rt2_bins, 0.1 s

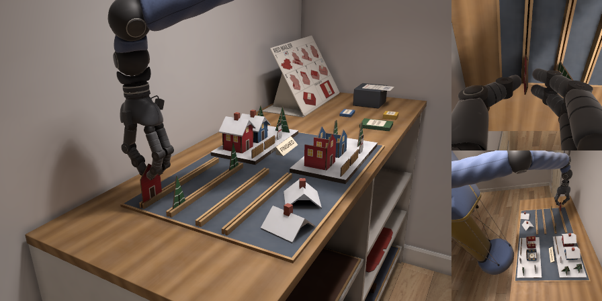R 916 131 101, -5 0 -100, -100 -5 5, 17, tips 0 -21 176, 15 19 178, -15 19 178. Base. Camera 197 791 513, 55 -75 -37, -81 -58 -4

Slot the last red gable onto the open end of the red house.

0 128 128 128 128 128 128 230 128 130 128 128 126 128 128 126 128 128 128 128
